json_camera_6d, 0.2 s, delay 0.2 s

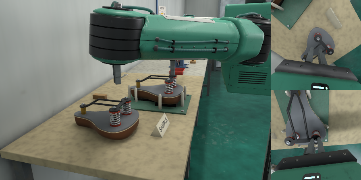R 182 -85 1131, 3 95 30, 24 -30 92, 12. L -67 -37 861, 3 95 31, 29 29 -91, 17. Base. Camera 414, -3 -95 -31
{"right": {"position": [0.182, -0.085, 1.131], "rotation": [-0.971, -0.040, 0.234, 0.235, -0.301, 0.924], "gripper": 0.012}, "left": {"position": [-0.067, -0.037, 0.861], "rotation": [0.957, -0.118, 0.264, 0.288, 0.288, -0.913], "gripper": 0.017}, "base": [0.000, 0.000, 0.000]}

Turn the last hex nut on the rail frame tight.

{"right": {"position": [0.182, -0.085, 1.132], "rotation": [-0.514, -0.247, 0.822, 0.857, -0.190, 0.479], "gripper": 0.000}, "left": {"position": [-0.067, -0.037, 0.860], "rotation": [0.957, -0.118, 0.264, 0.288, 0.287, -0.914], "gripper": 0.017}, "base": [0.000, 0.000, 0.000]}
